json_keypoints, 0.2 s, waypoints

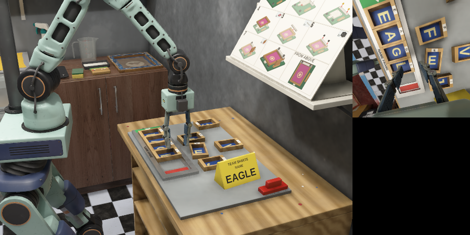R 460 -46 70, -1 -1 -100, 98 19 -1, 55. Camera 256 -1281 723, 15 90 -41, 99 -16 0
{"arm": {"points": [461.7, -44.9, 190.1, 423.9, -52.7, 70.6, 497.0, -38.4, 69.7]}}

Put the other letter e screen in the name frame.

{"arm": {"points": [468.6, -44.2, 201.1, 413.5, -47.4, 81.8, 520.8, -42.1, 80.5]}}
